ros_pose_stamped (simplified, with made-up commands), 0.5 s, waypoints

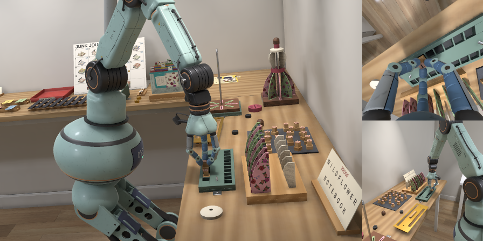R 338 -309 60, -1 1 -100, 84 54 0, 11, tips 0 -14 148, 11 7 148, -11 8 148. Base. Camera 525 -1549 604, -18 93 -31, 98 16 -11
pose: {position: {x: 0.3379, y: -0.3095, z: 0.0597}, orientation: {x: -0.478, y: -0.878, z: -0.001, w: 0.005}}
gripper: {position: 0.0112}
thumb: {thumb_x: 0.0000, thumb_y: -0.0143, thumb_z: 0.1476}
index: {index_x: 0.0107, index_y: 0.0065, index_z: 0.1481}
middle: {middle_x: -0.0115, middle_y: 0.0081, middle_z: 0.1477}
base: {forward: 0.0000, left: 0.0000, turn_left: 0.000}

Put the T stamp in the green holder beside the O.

pose: {position: {x: 0.3399, y: -0.3098, z: 0.0458}, orientation: {x: -0.486, y: -0.874, z: -0.001, w: 0.011}}
gripper: {position: 0.0000}
thumb: {thumb_x: 0.0000, thumb_y: -0.0076, thumb_z: 0.1446}
index: {index_x: 0.0090, index_y: 0.0060, index_z: 0.1475}
middle: {middle_x: -0.0033, middle_y: -0.0009, middle_z: 0.1422}
base: {forward: -0.0001, left: 0.0002, turn_left: 0.000}
